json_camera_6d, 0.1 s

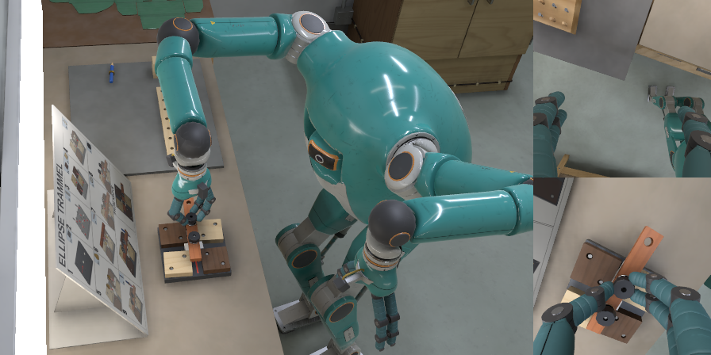R -166 85 1637, -9 67 73, 74 -44 50, 16, tips 0 -17 146, 12 16 146, -12 16 147. L 170 229 1318, -9 68 73, -46 -68 57, 126, tips 0 75 145, 12 -74 147, -12 -74 147. Base. Camera 1339, 9 -68 -73
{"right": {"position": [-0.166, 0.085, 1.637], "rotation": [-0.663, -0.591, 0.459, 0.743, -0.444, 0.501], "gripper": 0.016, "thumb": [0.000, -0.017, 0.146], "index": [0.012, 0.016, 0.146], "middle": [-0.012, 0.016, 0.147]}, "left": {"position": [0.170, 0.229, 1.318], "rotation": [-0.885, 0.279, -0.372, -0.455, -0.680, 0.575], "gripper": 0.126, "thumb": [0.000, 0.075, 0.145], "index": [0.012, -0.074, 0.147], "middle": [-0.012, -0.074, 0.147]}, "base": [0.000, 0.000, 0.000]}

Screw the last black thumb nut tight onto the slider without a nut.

{"right": {"position": [-0.166, 0.084, 1.638], "rotation": [-0.220, -0.731, 0.646, 0.971, -0.103, 0.214], "gripper": 0.001, "thumb": [0.000, -0.008, 0.142], "index": [0.012, 0.010, 0.144], "middle": [-0.012, 0.009, 0.145]}, "left": {"position": [0.170, 0.229, 1.318], "rotation": [-0.885, 0.279, -0.372, -0.455, -0.680, 0.574], "gripper": 0.126, "thumb": [0.000, 0.075, 0.145], "index": [0.012, -0.074, 0.147], "middle": [-0.012, -0.074, 0.147]}, "base": [0.000, 0.000, 0.000]}
